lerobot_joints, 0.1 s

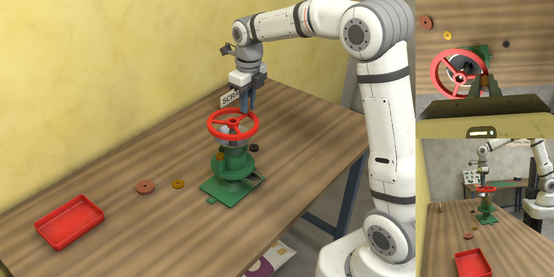R joints 85 18 97 0 66 -13, 108 -506 1077, 0 1 -100, -95 -32 0, 17. Torso joints 481. Base. Camera 644 321 1709, -35 -72 -60, -88 46 -3
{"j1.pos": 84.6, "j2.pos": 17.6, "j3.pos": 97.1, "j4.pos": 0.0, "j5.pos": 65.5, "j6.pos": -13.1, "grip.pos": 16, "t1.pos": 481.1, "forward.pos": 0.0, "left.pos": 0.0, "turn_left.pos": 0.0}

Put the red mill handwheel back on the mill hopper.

{"j1.pos": 84.8, "j2.pos": 17.9, "j3.pos": 97.5, "j4.pos": 0.4, "j5.pos": 64.9, "j6.pos": -13.5, "grip.pos": 1, "t1.pos": 481.2, "forward.pos": 0.1, "left.pos": 0.0, "turn_left.pos": 0.0}
